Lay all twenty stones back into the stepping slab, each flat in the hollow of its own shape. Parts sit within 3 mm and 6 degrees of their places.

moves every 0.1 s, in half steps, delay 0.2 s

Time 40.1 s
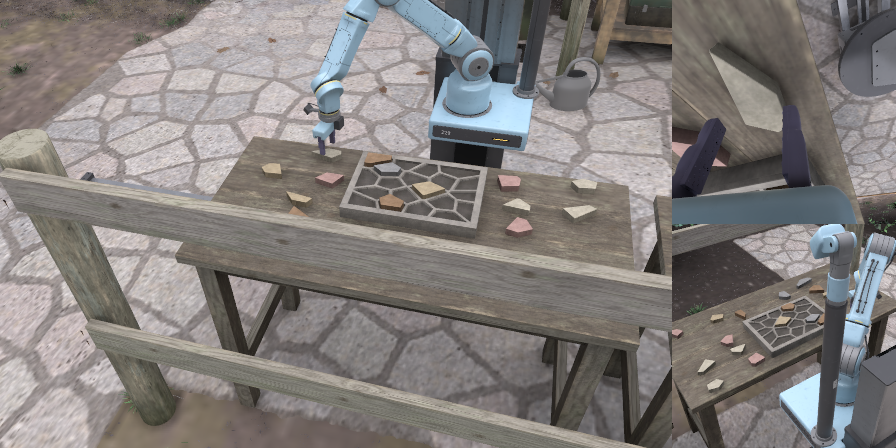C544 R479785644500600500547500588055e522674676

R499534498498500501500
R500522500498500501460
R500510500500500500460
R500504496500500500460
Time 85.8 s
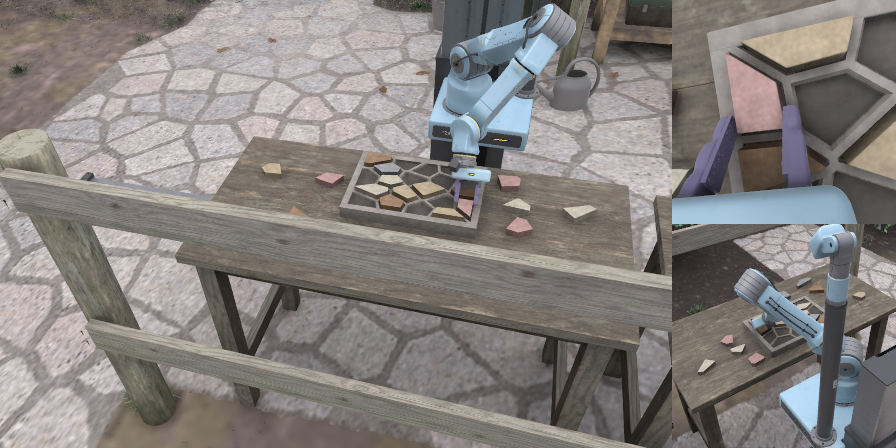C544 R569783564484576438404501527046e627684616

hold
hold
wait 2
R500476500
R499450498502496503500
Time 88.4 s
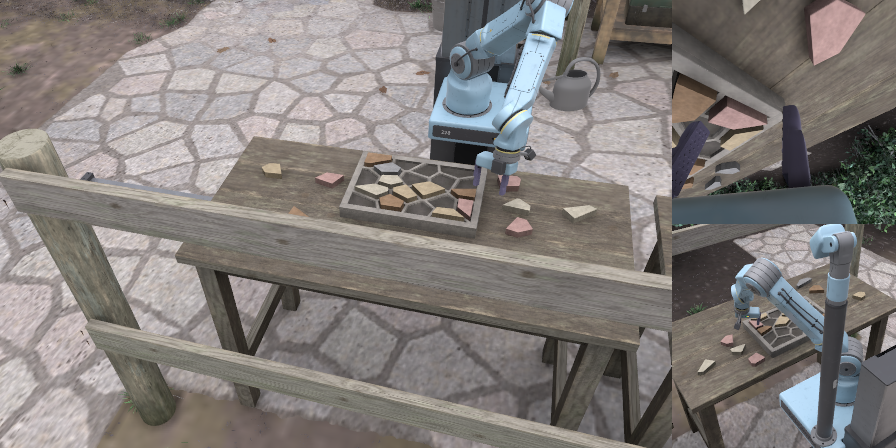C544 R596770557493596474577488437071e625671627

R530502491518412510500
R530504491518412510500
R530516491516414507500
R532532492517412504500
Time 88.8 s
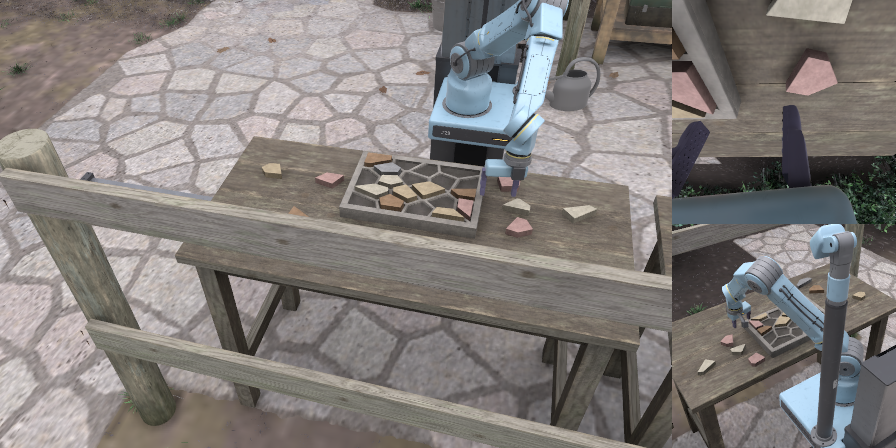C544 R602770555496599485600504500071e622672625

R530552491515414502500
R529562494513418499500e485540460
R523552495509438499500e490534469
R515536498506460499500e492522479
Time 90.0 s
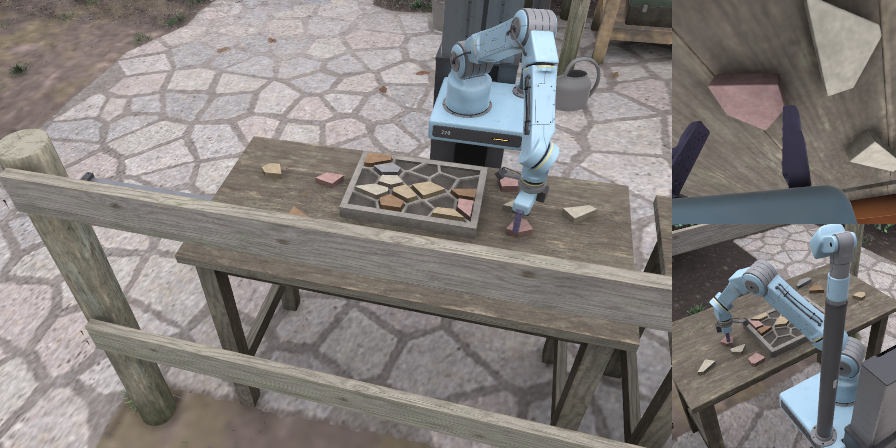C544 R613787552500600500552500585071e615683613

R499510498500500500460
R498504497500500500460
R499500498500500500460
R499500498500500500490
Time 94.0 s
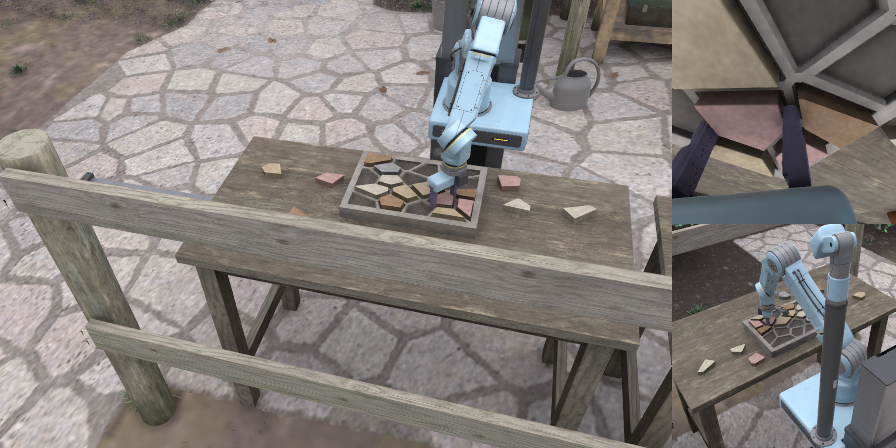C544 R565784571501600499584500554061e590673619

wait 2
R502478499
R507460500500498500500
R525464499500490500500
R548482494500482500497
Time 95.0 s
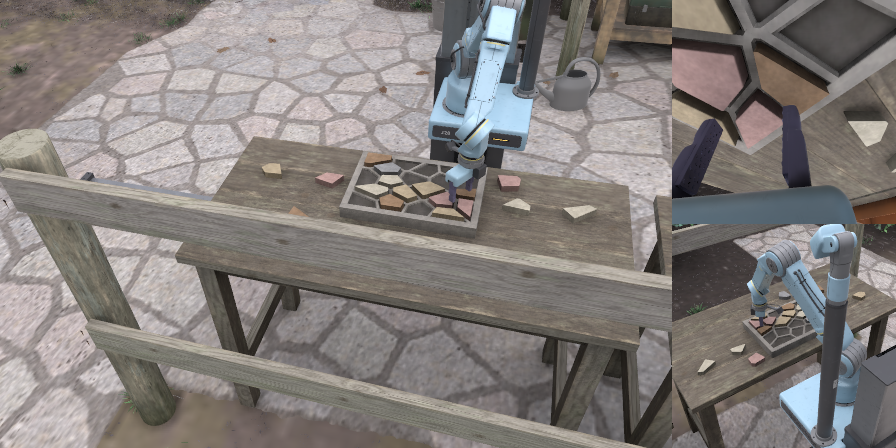C544 R578778570500600499573500568058e596669623

R614500486500456500500
R612500487500456500500
R614500486500456500500
R614502486500456500500
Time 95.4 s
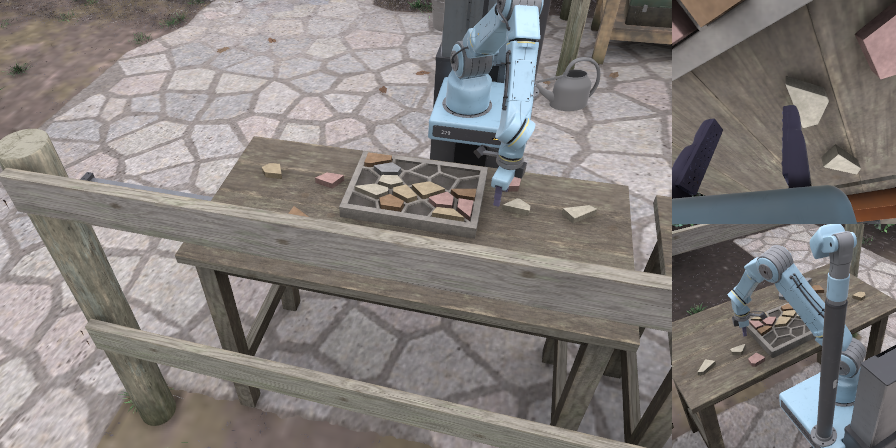C544 R604777567500600499546501589058e607669624

R612506487502456499500
R614512486502456499500e553526491
R605524487500460500500
R592534490500466500500
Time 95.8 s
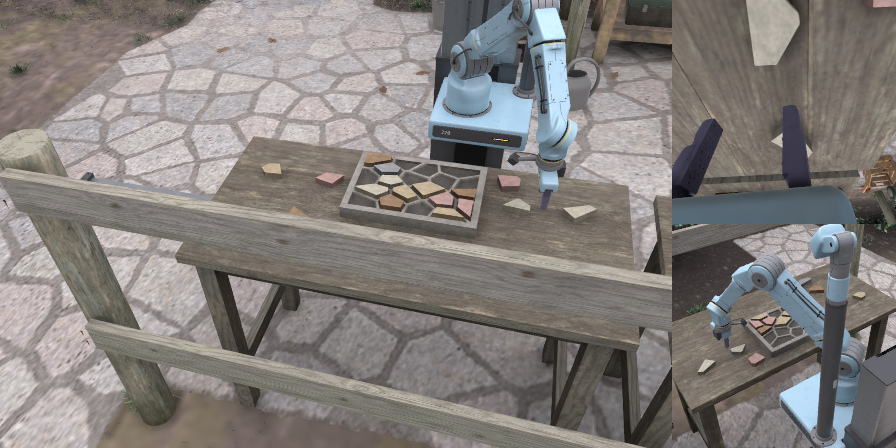C544 R629778564500600500513500599058e617672623

R561532492500476500500
R533524496500486500500
R511510498
hold
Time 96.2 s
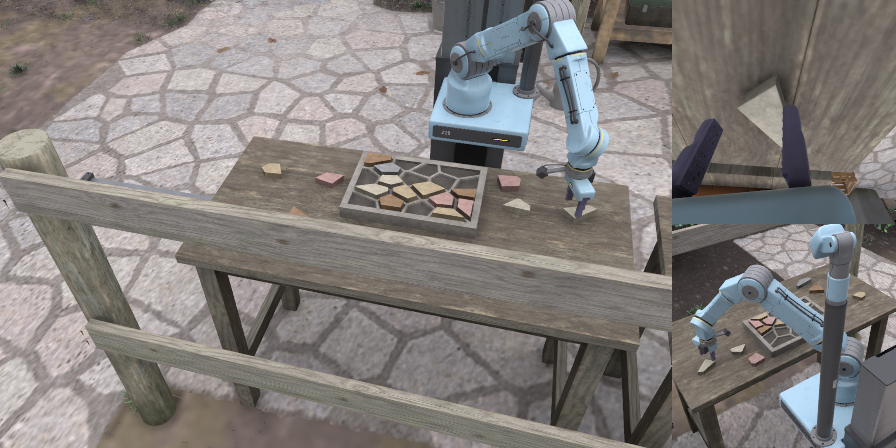C544 R645784562500600500492500600058e627679620

hold
hold
R500518500499500498500
R500532500
R498532501
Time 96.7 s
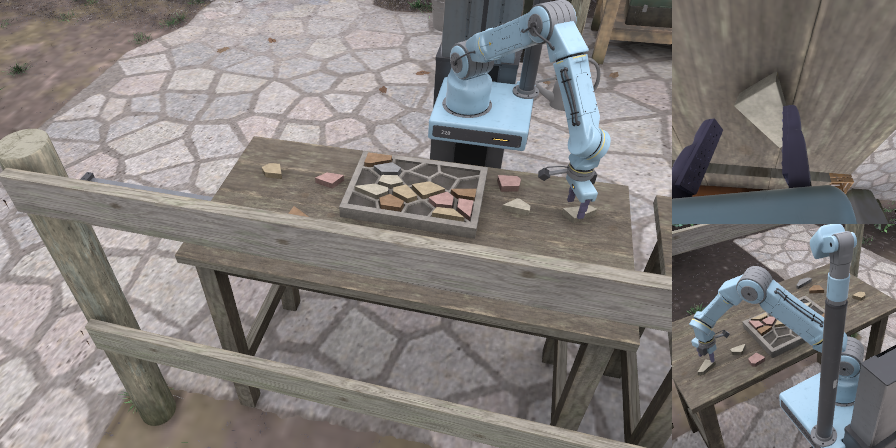C544 R647785562500600500490500599058e627681619

R500522500500500500460
R501512497500500500460
R500504496500500500460
R499500498499500498460
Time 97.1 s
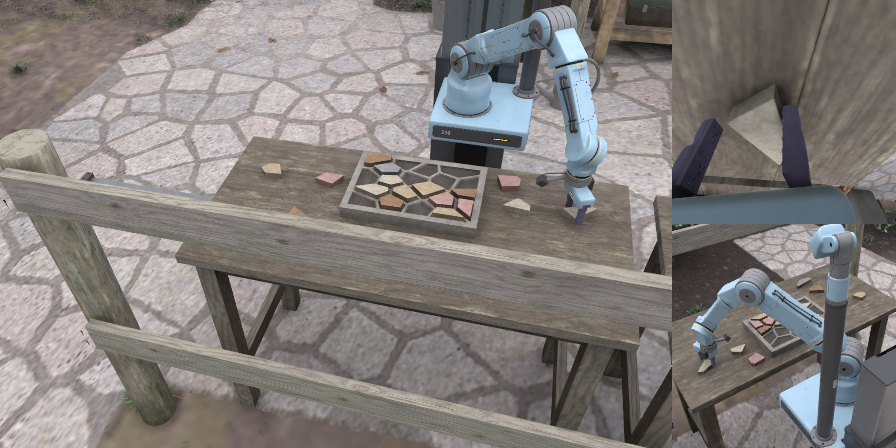C544 R647791562500600500489500599058e628684616

R500500500499500498490
R500500500500500500490
R502500499500500500490
hold
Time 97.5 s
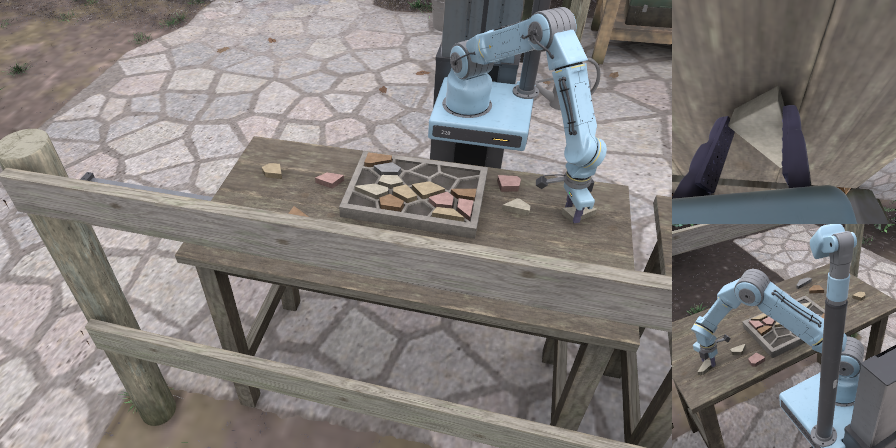C544 R647792562501600500490501599045e627684616

hold
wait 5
R503466501
R503432501
R500416500
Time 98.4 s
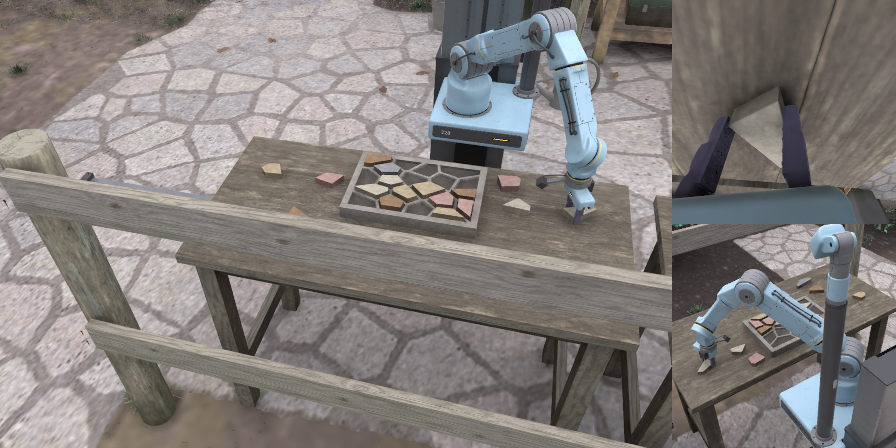C544 R647792562501600500490501599045e627684616

R499426498
R500456500
R500484500
hold
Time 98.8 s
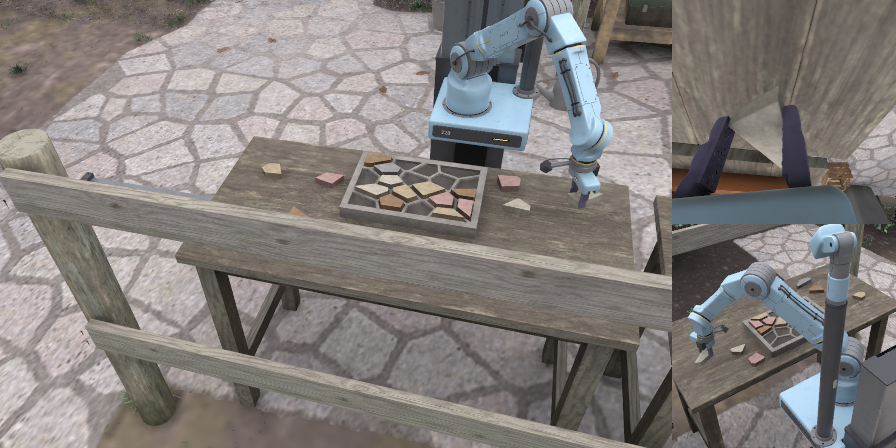C544 R647778562501600499489501599045e625676622

hold
B500499500
B500494500
B501484500
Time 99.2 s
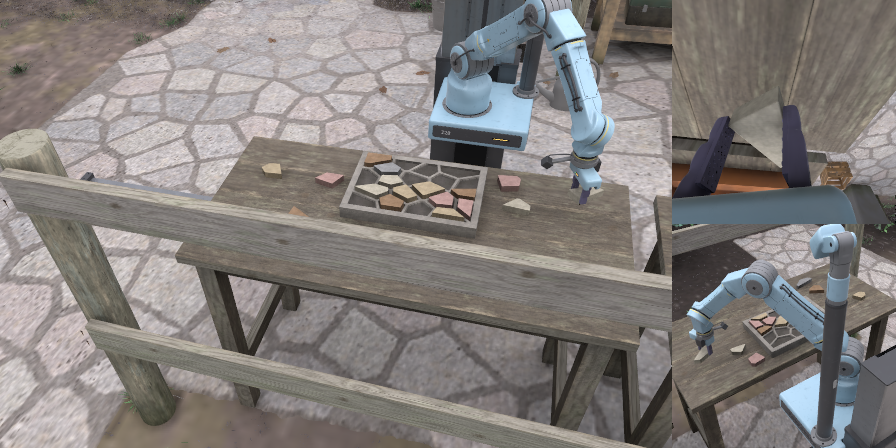C544 R647775562501600500489501599045e625675623

B501473500
B500463500
B501454500
B501448500
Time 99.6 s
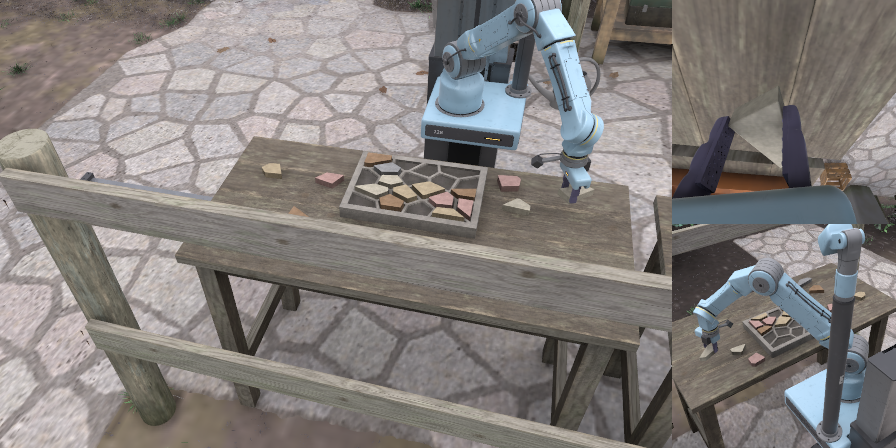C544 R639775564501600500490500599045e618675624

B501442499
B501438499
B501437500
B501437500
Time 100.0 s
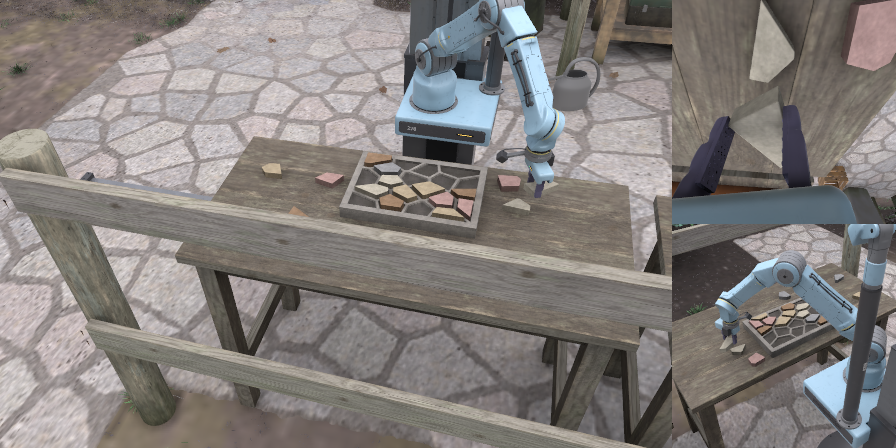C544 R619775570501600500490501599045e597675631

B501439500
B501445500
B501450500
B501458500
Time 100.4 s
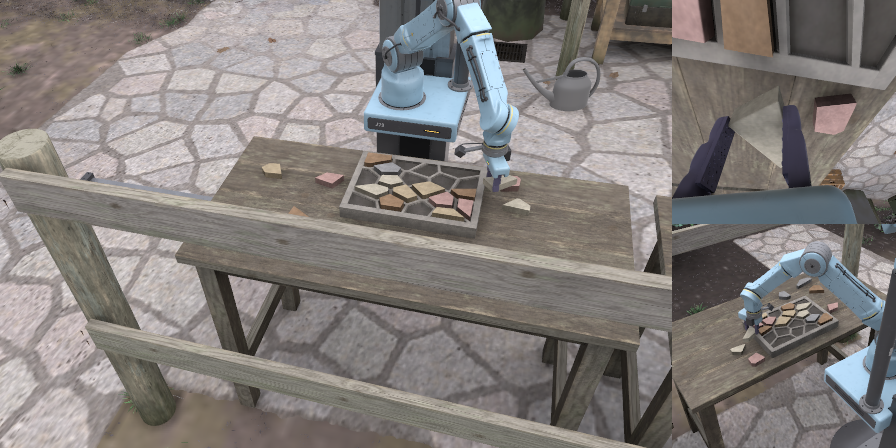C544 R589775579501600499490501599045e570675639

B500467500
B500478500
R503500501 B501488500
hold
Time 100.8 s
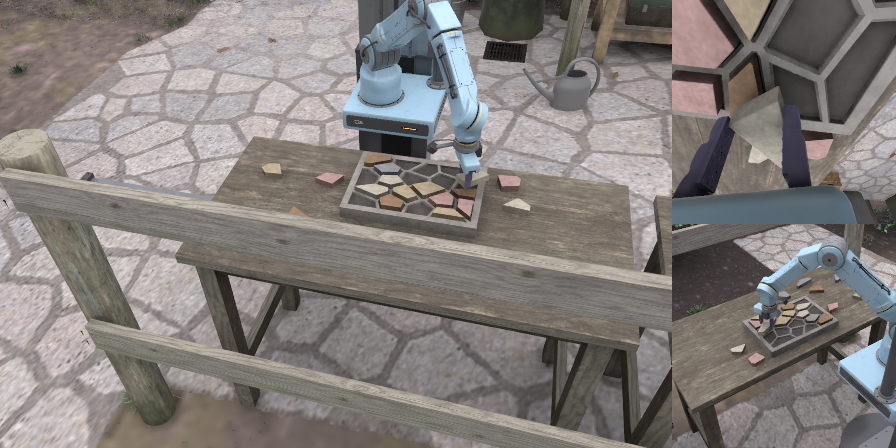C544 R574775584501600500490501599045e552675645

hold
hold
hold
hold
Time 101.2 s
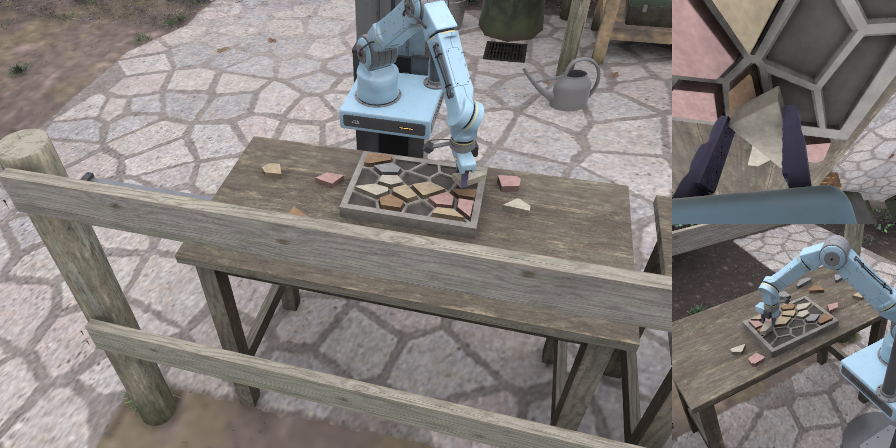C544 R572775584501600500490501599045e549675645

hold
R483498499500506500500
R458498498500512500500
R427498496500520500500
R400498494500528500500
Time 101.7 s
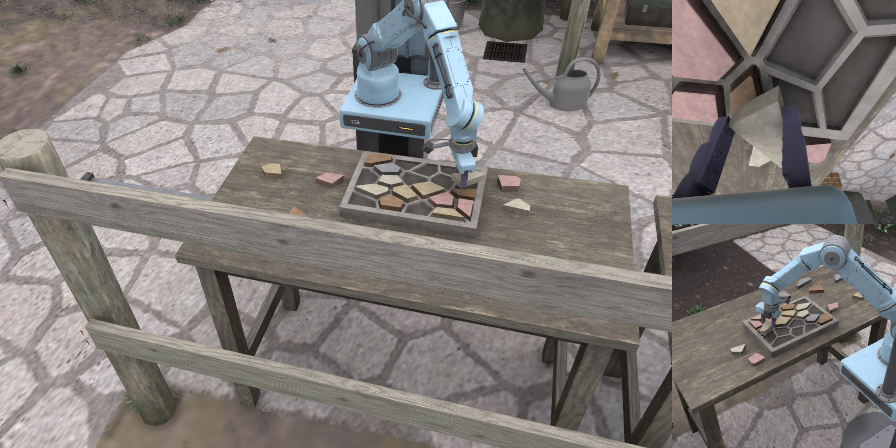C544 R571775584501600500490501600045e549675645

R387498493500532500500
R385498494500532500500
R385500494500532500500
R381500494500534500500e454498494
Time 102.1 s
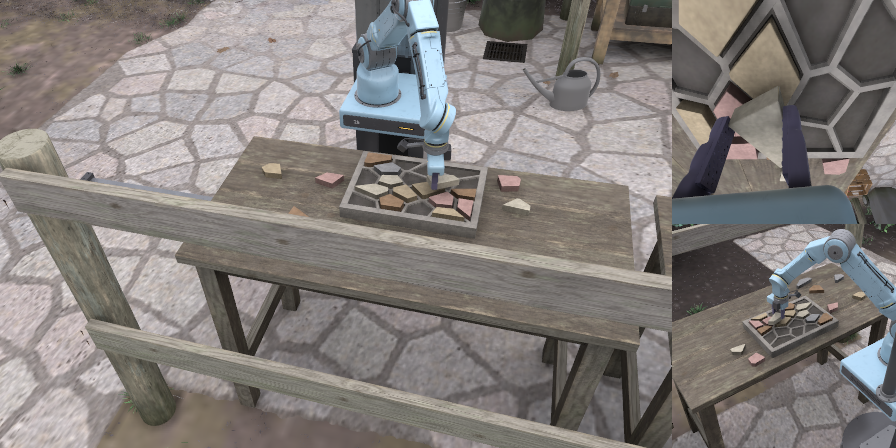C544 R550774583501600499511500599045e539672645

R381500494500532500500
R385500494500532500500
R385504494501532502500
R393508494501530502500
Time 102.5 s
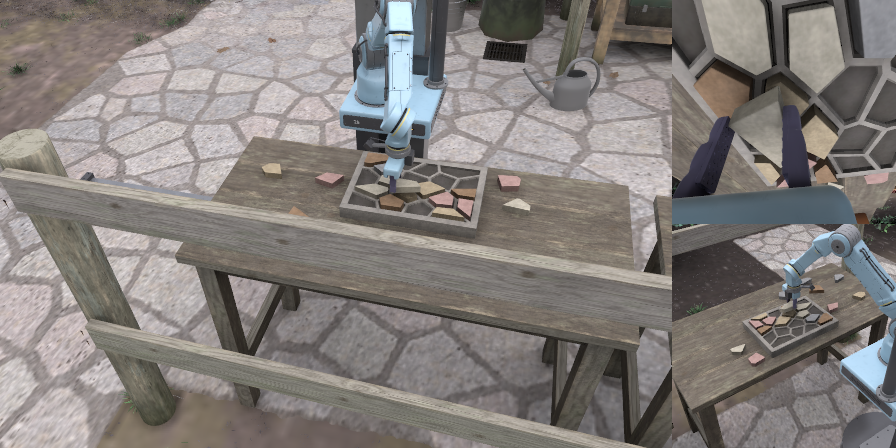C544 R524775581501600499535500594045e528672643

R420508496500522500500
R448506497500514500500
R476502499500508500500
hold
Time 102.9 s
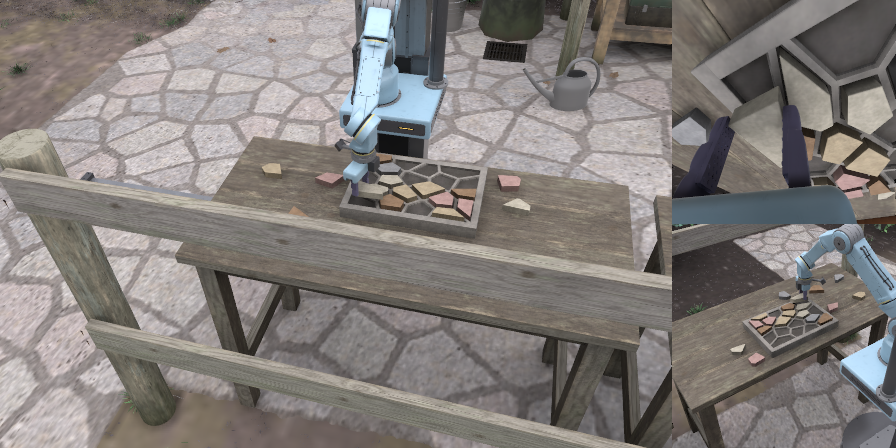C544 R502776580501600500555500584045e518674640

hold
hold
hold
hold
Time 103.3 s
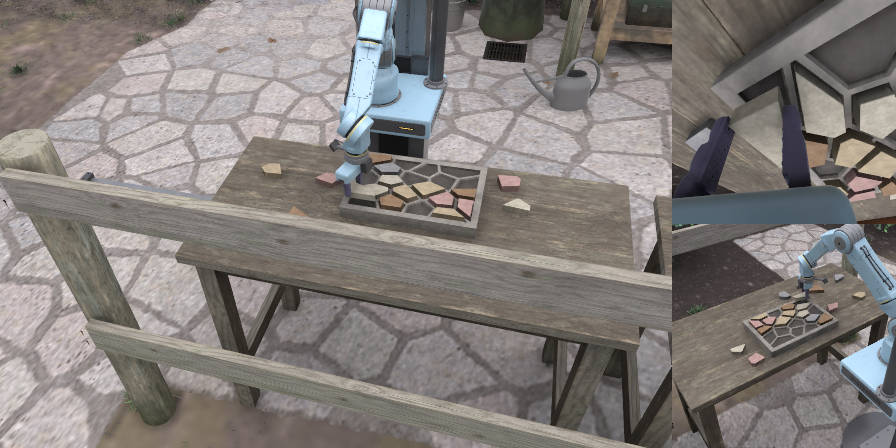C544 R499776579501600500558500582045e516675640

hold
R502500499
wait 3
R501510502
R501522502498500501500
R501530502
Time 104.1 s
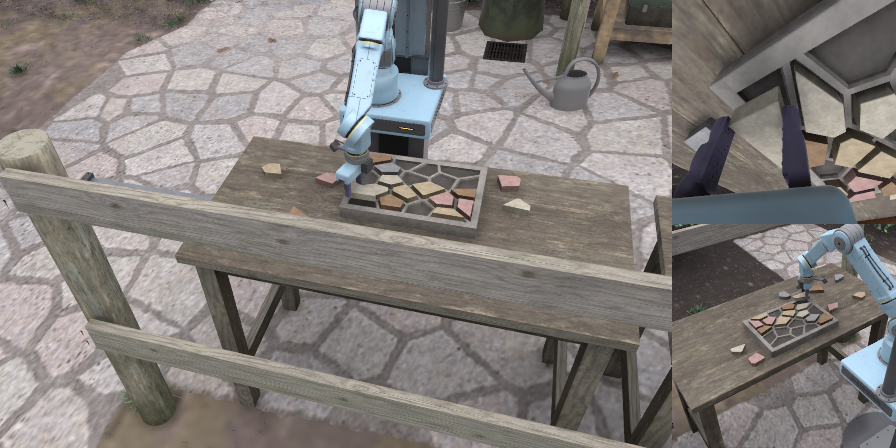C544 R499776579501600500557500582045e516675640

R501528502
R500522500
R500514500
R500508500
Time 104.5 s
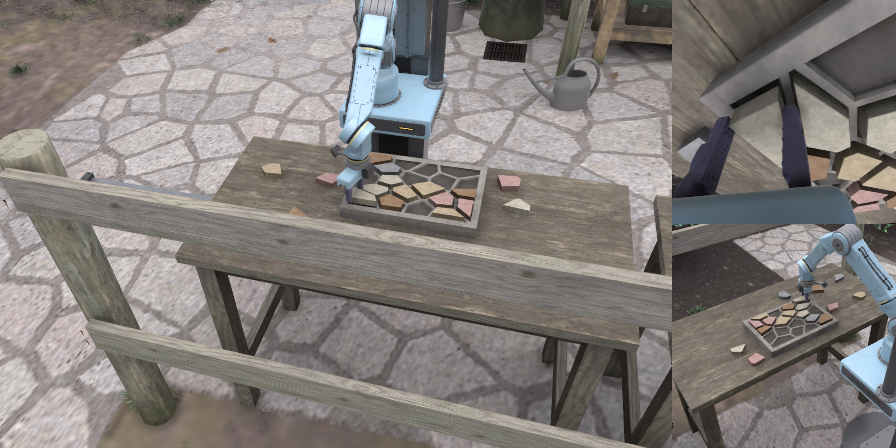C544 R499782580500600499557500582045e516677638

hold
hold
R503502501500500500510
R503502501500500500503
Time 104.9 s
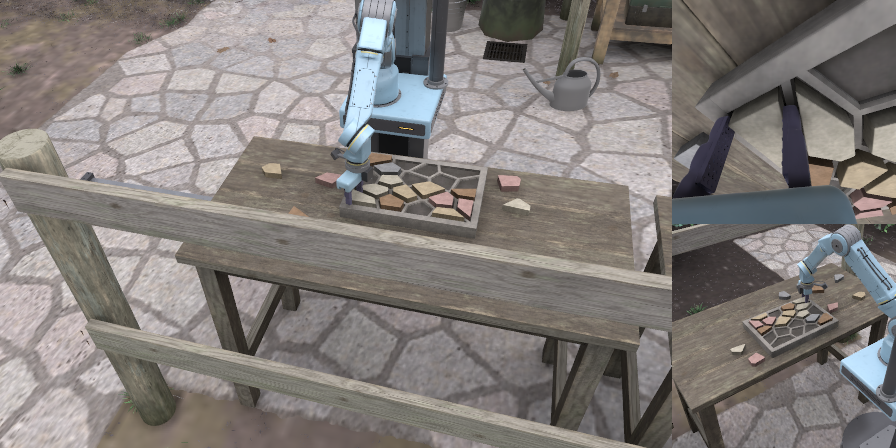C544 R499784579500600499558500582045e516678637

R500500500
hold
hold
hold
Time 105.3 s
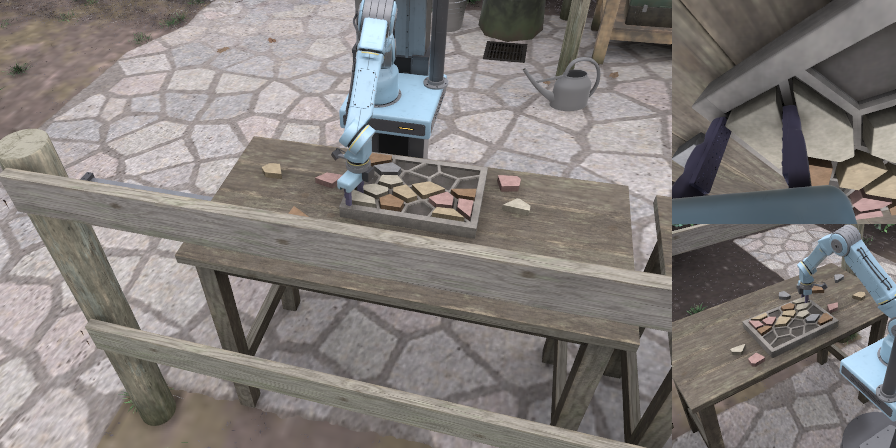C544 R499784580500600499557500582048e516678637

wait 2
R500480500e507490507
R497462499500498500500e508482514
R483466487499492503500
R461484472501484509509
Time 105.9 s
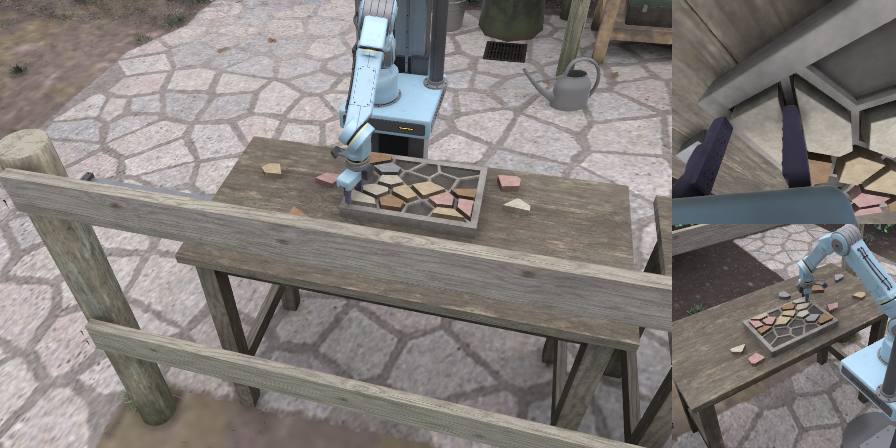C544 R499781579500600499557501582048e516678637

R436496455500474514500
R418498440500466519500
R409500434504462521500
R408502432504462521500
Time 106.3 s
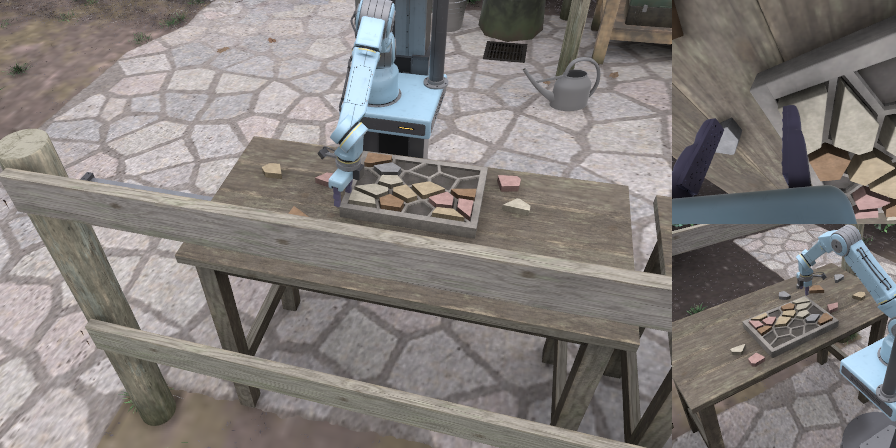C544 R489778572492600498544505590057e514679636

R404506430504460521500
R404512430507460522500
R409524434509462522500
R415534440508466521500
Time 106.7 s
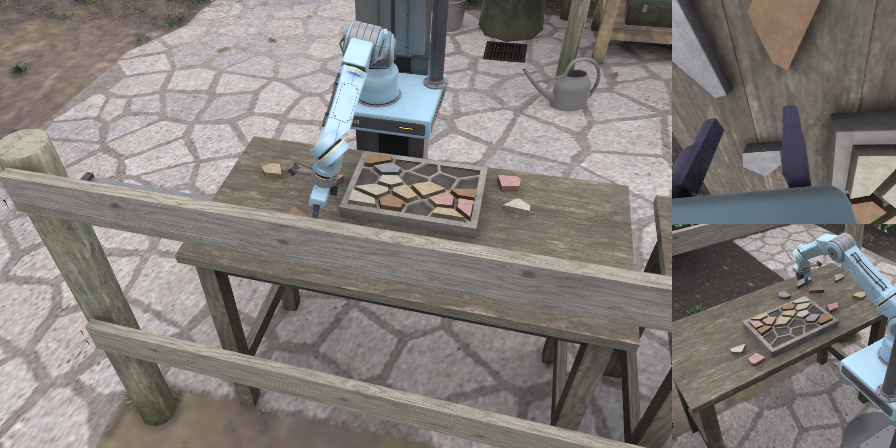C544 R468778556477597497515506599057e506692628

R436532455507476515500
R460522470504484510500
R483510484501492506500
hold
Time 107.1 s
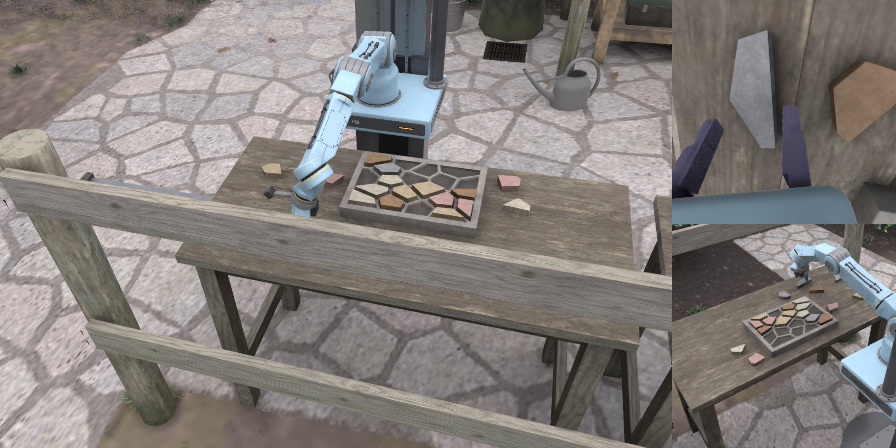C544 R452784545465593497492500600057e498713620

R500500500
hold
R500502500
R499516498
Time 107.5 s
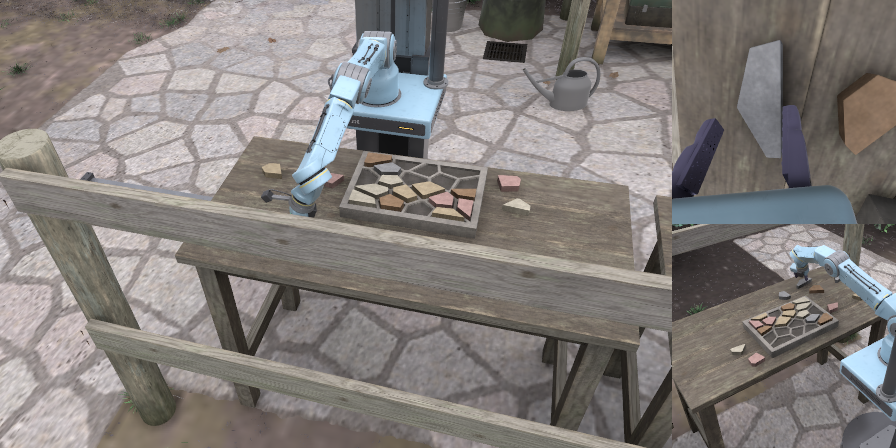C544 R451785544463593497490500600057e497717619

R499530498497500499500
R500530500
R500522500500500500460
R501512497500500500460
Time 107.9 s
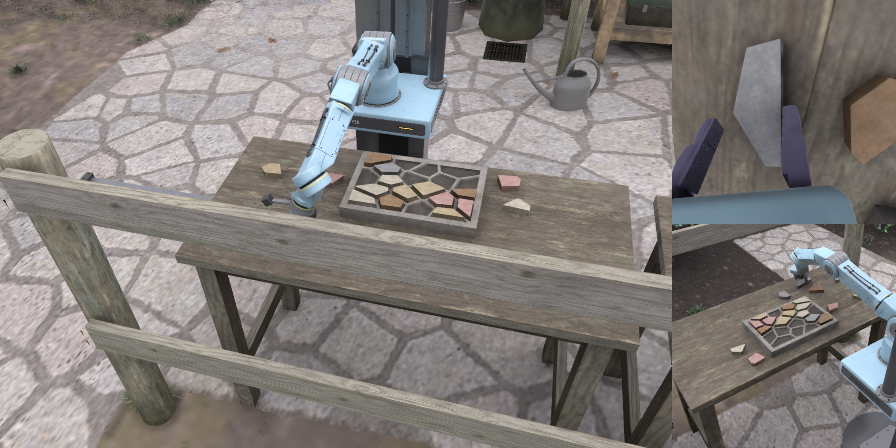C544 R451789543463593495490501600057e496719619

R500504496500500500460
R501498497500500500460
R500500500500500500490
R500498500500500500490
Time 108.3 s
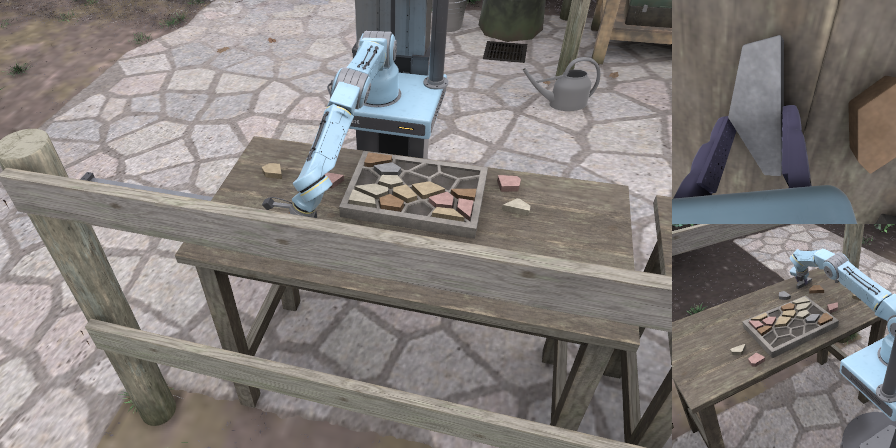C544 R451791543463593496490501600044e496721618

R500498500500500500490
hold
hold
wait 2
R513478506
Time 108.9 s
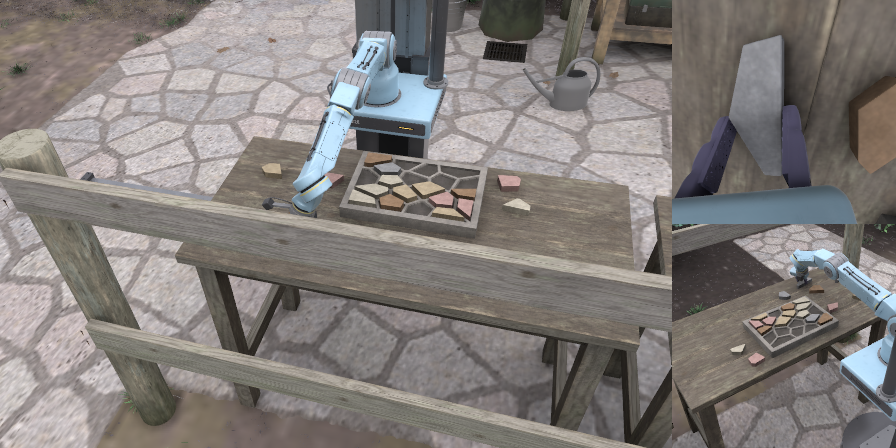C544 R451791543463593496490501600043e496721618

R533454515
R560430528498502501500
R583424538500504500500e572394528
R596434544500504500500
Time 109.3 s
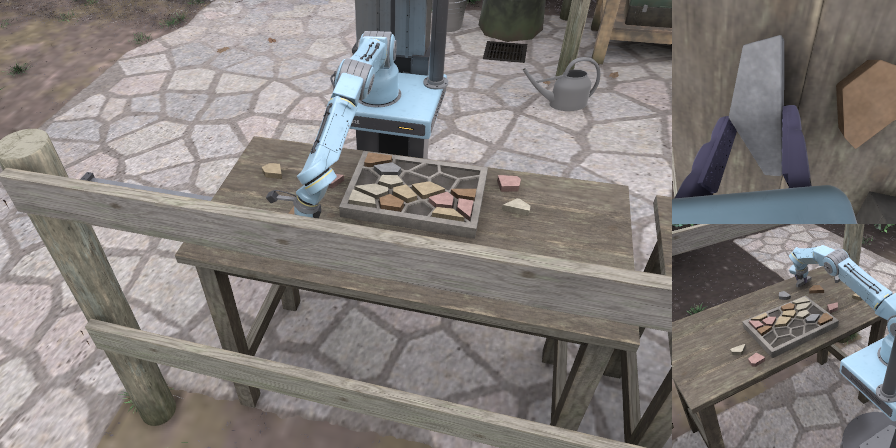C544 R456785545463593496490501600043e499715619

R601456548501504502500
R599480549503506501500
R601494548502506499500
R601498548
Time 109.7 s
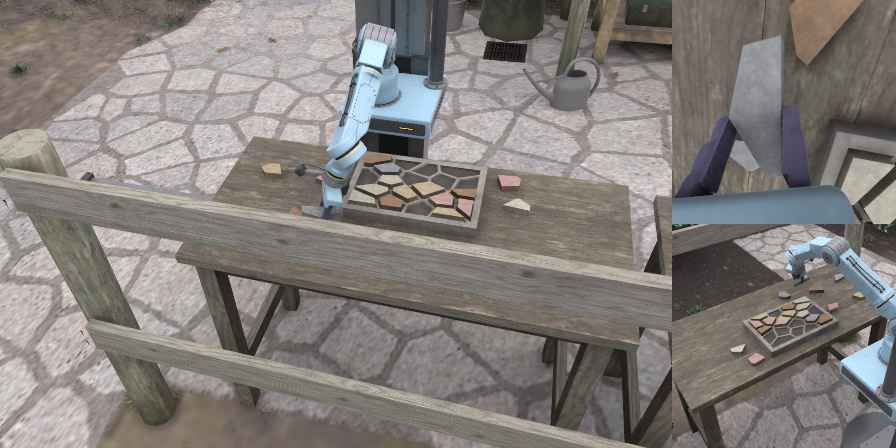C544 R476773555463593497493501600043e515693626

R602498550500504500500
R601498548
R598500547500504500500
R599500549502506499500
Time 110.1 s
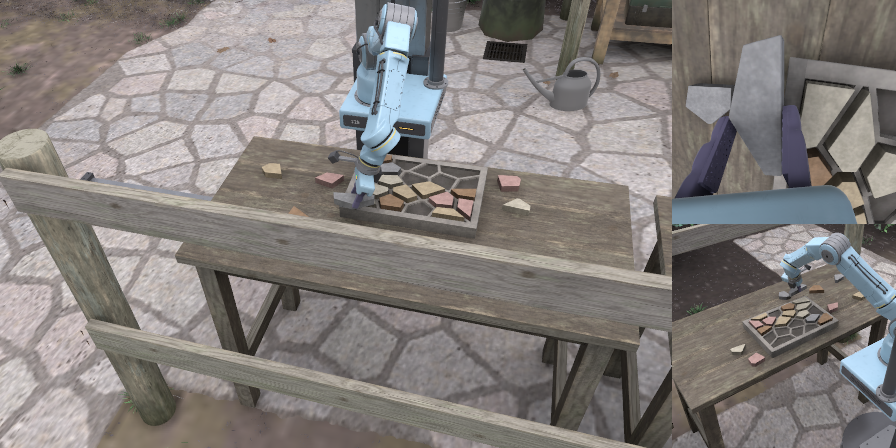C544 R498773566463593498497501600043e529683634

R601498548
R600498546501504502500e566484534
R601498548501504502500e566486534
R601500548500504500500e557488535
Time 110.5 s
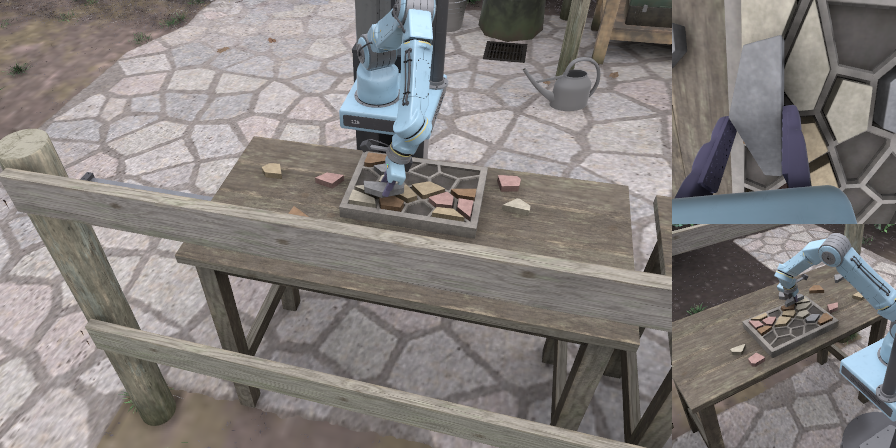C544 R520773577463593500500500600043e541677641

R598498547500504500500
R598498547500504500500
R600500546500504500500
R601502548500504500500
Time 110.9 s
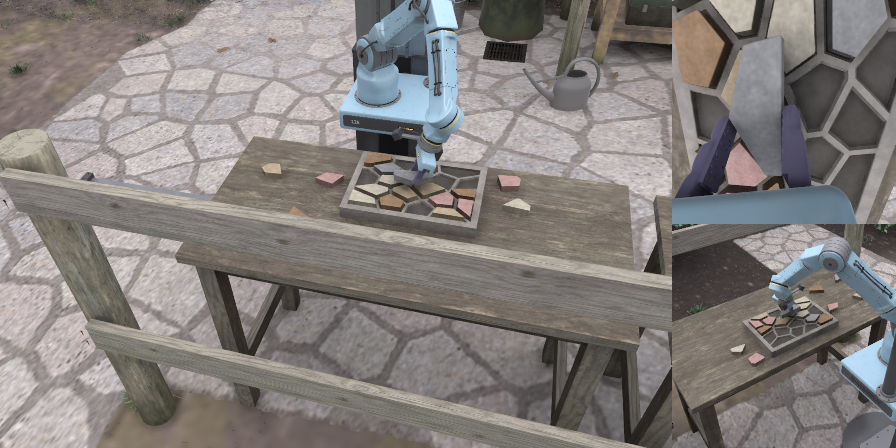C544 R542773588463593501503500600043e555674649

R601504548500504500500
R595508547502504499500
R587512542502504499500
R564510531
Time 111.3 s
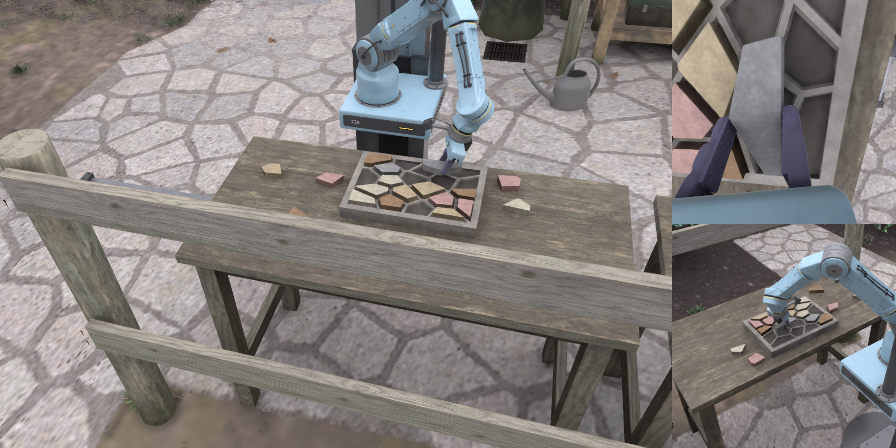C544 R561773598463593502506500600043e565674657

R543508520500502500500
R520504509
hold
hold
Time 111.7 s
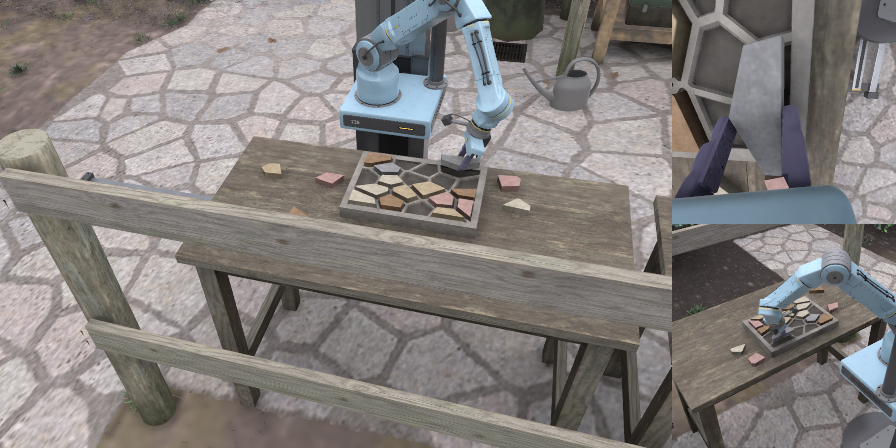C544 R576776605463593503508499600043e572675660

hold
hold
R500510500e510506501
R501522502
R501528502
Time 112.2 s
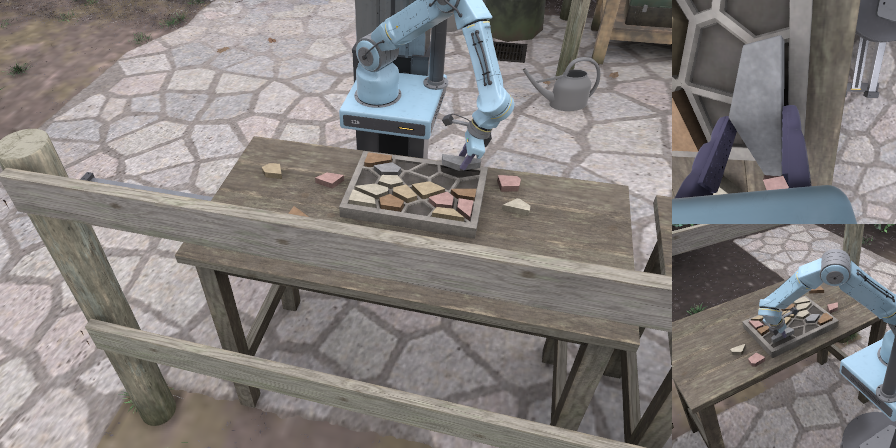C544 R576776605463593503508499600043e572676660

R498528501499500498500
R500522500
R500514500
hold
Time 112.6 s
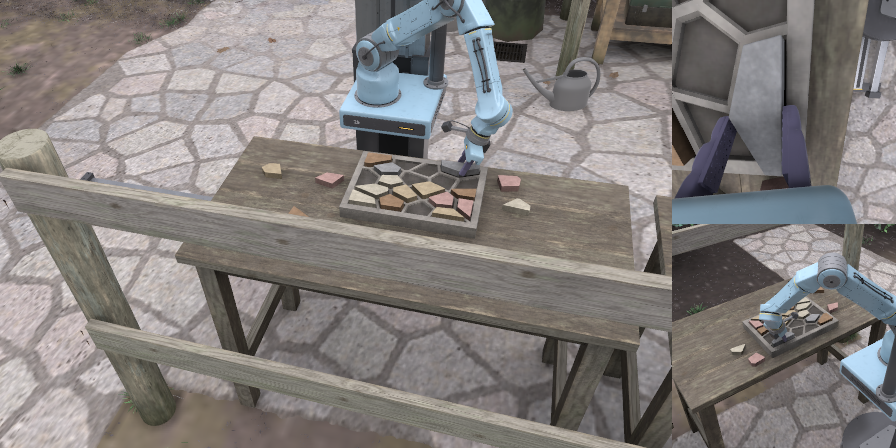C544 R576782606464593503508500600043e574678659

hold
hold
R500500500500500500510
R500500500500500500503
hold
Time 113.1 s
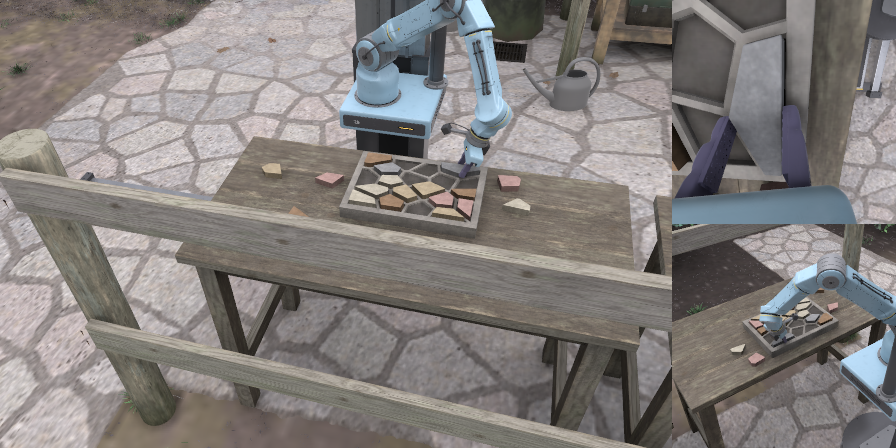C544 R576784606464593503508500600043e575679658

hold
hold
hold
R501482502
R504464502498502501500
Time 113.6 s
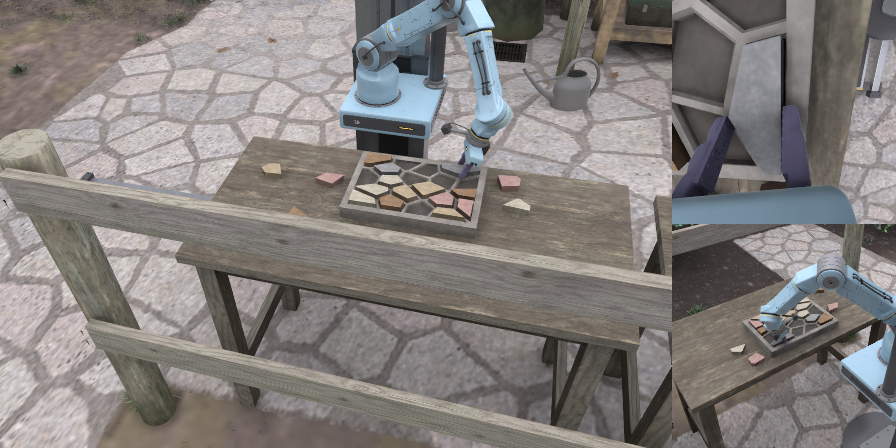C544 R576784606464593503508500600046e575679658

R517468497493516497500
R536482489489532493526
R556496484482550490500
R574500480477566486500
